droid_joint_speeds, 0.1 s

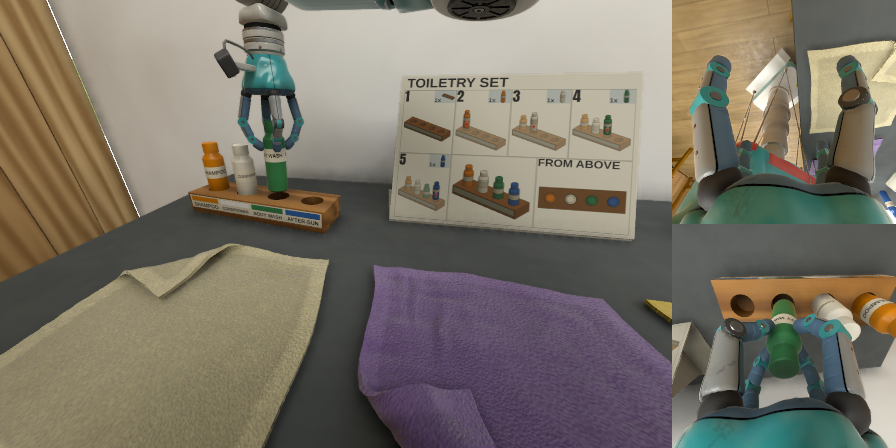R joints 91 25 -65 46 87 -95 39, 603 -121 139, -1 2 -100, 100 1 -1, 32, tips 0 -23 122, 22 0 122, 0 23 123, -23 0 123. L joints 103 77 -80 142 -69 80 85, 286 225 186, -1 0 -100, 100 1 -1, 126, tips 0 73 123, 73 0 123, 0 -73 123, -73 0 123. Torso joints 387. Base. Head -25 28. Camera 161 -38 207, 80 -37 -46, -42 -91 0

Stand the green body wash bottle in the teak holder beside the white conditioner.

[-0.10, 0.00, -0.01, 0.09, -0.05, 0.08, 0.06, 0.86, 0.000, 0.000, 0.000, 0.000, 0.000, 0.000, 0.000, 0.000, 0.000, 0.000, 0.000, 0.000, 0.00, 0.00, 0.00, 0.00, 0.00, 0.00, 0.00, 0.00, 0.000, 0.000, 0.000, 0.000, 0.000, 0.000, 0.000, 0.000, 0.000, 0.000, 0.000, 0.000, 0.000, 0.000, 0.000, 0.00, 0.00, 0.00]
